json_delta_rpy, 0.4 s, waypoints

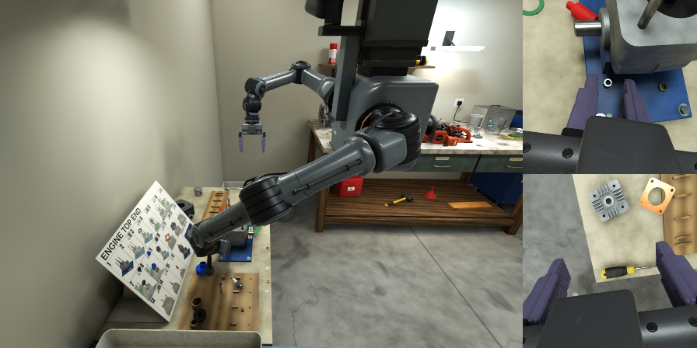R 399 -325 301, 0 27 -96, 100 0 0, 94. L 501 55 43, -19 -68 -71, -96 27 1, 26. Base. Camera 354 830 772, 0 -89 -46, -100 0 0

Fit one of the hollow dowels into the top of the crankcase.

{"right": {"position": {"x": -0.1, "y": 0.0, "z": 0.0}}, "left": {"position": {"x": -1.4, "y": -7.1, "z": -15.6}, "rotation": {"roll": -0.3, "pitch": -0.4, "yaw": -0.5}}}
